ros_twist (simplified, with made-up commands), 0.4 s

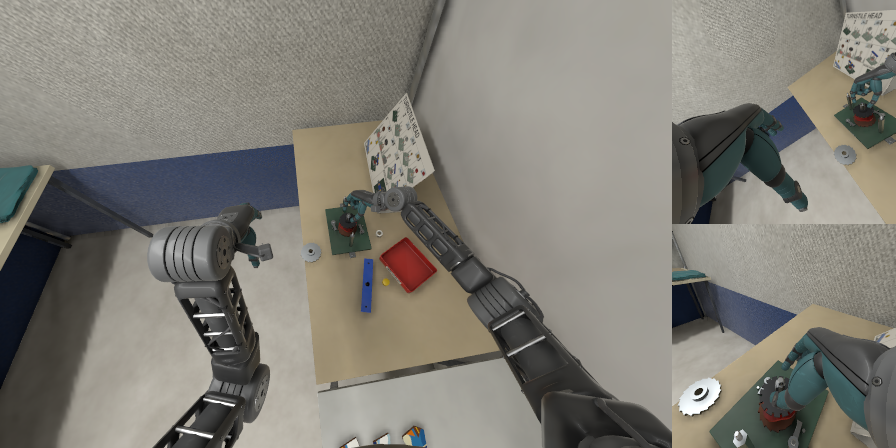R 623 -120 127, -16 45 -88, 94 33 0, 24, tips 15 20 124, 15 74 126, 6 43 74, -10 40 66. L 451 140 380, 0 0 -100, -100 0 0, 96, tips 15 12 123, 21 -106 124, 4 -106 125, -13 -107 122. Base. Head -9 63. Camera 223 -9 848, 45 -7 -89, -15 -99 0

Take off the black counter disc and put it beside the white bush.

right_twist: {linear: {x: 0.000, y: 0.000, z: -0.052}, angular: {x: 0.00, y: 0.00, z: 0.00}}
right_gripper: {position: 0.024}
right_thumb: {thumb_x: 0.000, thumb_y: 0.000, thumb_z: 0.000}
right_index: {index_x: 0.000, index_y: 0.000, index_z: 0.000}
right_middle: {middle_x: 0.000, middle_y: 0.000, middle_z: 0.000}
right_ring: {ring_x: 0.000, ring_y: 0.000, ring_z: 0.000}
left_twist: {linear: {x: 0.000, y: 0.000, z: 0.000}, angular: {x: 0.00, y: 0.00, z: 0.00}}
left_gripper: {position: 0.096}
left_thumb: {thumb_x: 0.000, thumb_y: 0.000, thumb_z: 0.000}
left_index: {index_x: 0.000, index_y: 0.000, index_z: 0.000}
left_middle: {middle_x: 0.000, middle_y: 0.000, middle_z: 0.000}
left_ring: {ring_x: 0.000, ring_y: 0.000, ring_z: 0.000}
cmd_vel: {linear: {x: 0.000, y: 0.000}, angular: {z: 0.000}}
head: {pan: 0.00, tilt: 0.00}
